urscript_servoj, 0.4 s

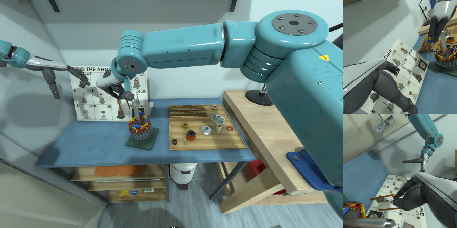R joints 123 7 -102 84 81 -43 13, 579 103 1061, 41 -3 -91, 35 93 13, 0, tips 15 38 124, 16 53 126, 7 45 63. L joints 104 34 -63 39 101 -84 -39, 666 290 1067, -5 -14 -99, -68 73 -7, 96, tips 15 12 123, 21 -106 124, 4 -106 125. Torso joints 242. Base. Head -12 42. Camera 177 -17 1303, 73 -15 -67, -21 -98 0
servoj([2.1464, 0.1299, -1.7834, 1.4675, 1.4094, -0.7455, 0.2318]) # right
rq_move(255) # right
set_thumb([0.015, 0.038, 0.124]) # right
set_index([0.016, 0.053, 0.126]) # right
set_middle([0.007, 0.045, 0.063]) # right
servoj([1.8085, 0.5850, -1.0974, 0.6734, 1.7660, -1.4576, -0.6750]) # left
rq_move(0) # left
set_thumb([0.015, 0.012, 0.123]) # left
set_index([0.021, -0.106, 0.124]) # left
set_middle([0.004, -0.106, 0.125]) # left
set_torso([0.242])
set_base([0.000, 0.000, 0.0000])
set_head([-0.2095, 0.7337])

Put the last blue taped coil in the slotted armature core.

servoj([2.1471, 0.1797, -1.7999, 1.6008, 1.3343, -0.7311, 0.3263]) # right
rq_move(254) # right
set_thumb([0.016, 0.045, 0.122]) # right
set_index([0.018, 0.045, 0.123]) # right
servoj([1.8108, 0.5854, -1.0974, 0.6739, 1.7656, -1.4590, -0.6741]) # left
